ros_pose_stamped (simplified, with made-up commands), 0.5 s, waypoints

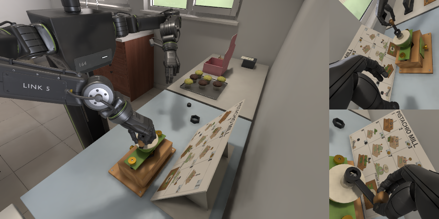R 547 -175 217, 1 -7 -100, 75 66 -4, 15, tips 12 24 104, 19 51 105, 5 52 105, -8 36 47, -18 35 43. L 437 137 272, 0 0 -100, -68 74 0, 47, tips 12 -9 104, 20 -69 106, 6 -69 105, -9 -33 56, -18 -33 49. Base. Camera 771 -409 591, -42 67 -62, 83 56 4
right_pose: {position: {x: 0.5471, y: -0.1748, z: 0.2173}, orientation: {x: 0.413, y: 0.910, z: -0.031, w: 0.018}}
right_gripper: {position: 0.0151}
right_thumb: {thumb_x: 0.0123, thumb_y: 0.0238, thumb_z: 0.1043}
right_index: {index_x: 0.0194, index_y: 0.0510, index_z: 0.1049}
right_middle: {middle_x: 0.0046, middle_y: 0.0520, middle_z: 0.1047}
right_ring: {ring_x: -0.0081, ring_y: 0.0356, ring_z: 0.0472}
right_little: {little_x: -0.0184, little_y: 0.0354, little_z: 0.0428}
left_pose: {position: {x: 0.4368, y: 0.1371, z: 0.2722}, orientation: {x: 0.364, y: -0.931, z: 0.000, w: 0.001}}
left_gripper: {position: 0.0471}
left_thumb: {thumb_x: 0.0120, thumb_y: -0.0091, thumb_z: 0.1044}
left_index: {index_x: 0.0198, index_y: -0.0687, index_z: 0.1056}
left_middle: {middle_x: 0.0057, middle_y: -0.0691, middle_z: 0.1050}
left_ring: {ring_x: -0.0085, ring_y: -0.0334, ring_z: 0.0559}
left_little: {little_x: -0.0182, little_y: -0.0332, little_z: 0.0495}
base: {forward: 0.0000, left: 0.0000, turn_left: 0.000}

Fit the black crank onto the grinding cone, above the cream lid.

right_pose: {position: {x: 0.5499, y: -0.1799, z: 0.2114}, orientation: {x: 0.414, y: 0.910, z: -0.025, w: 0.006}}
right_gripper: {position: 0.0003}
right_thumb: {thumb_x: 0.0142, thumb_y: 0.0421, thumb_z: 0.0986}
right_index: {index_x: 0.0186, index_y: 0.0426, index_z: 0.1017}
right_middle: {middle_x: 0.0045, middle_y: 0.0430, middle_z: 0.1015}
right_ring: {ring_x: -0.0082, ring_y: 0.0357, ring_z: 0.0469}
right_little: {little_x: -0.0181, little_y: 0.0355, little_z: 0.0429}
left_pose: {position: {x: 0.4365, y: 0.1374, z: 0.2723}, orientation: {x: 0.364, y: -0.931, z: 0.000, w: 0.001}}
left_gripper: {position: 0.0477}
left_thumb: {thumb_x: 0.0121, thumb_y: -0.0087, thumb_z: 0.1042}
left_middle: {middle_x: 0.0057, middle_y: -0.0692, middle_z: 0.1050}
left_ring: {ring_x: -0.0086, ring_y: -0.0334, ring_z: 0.0559}
left_little: {little_x: -0.0180, little_y: -0.0332, little_z: 0.0494}
base: {forward: -0.0001, left: 0.0000, turn_left: 0.000}
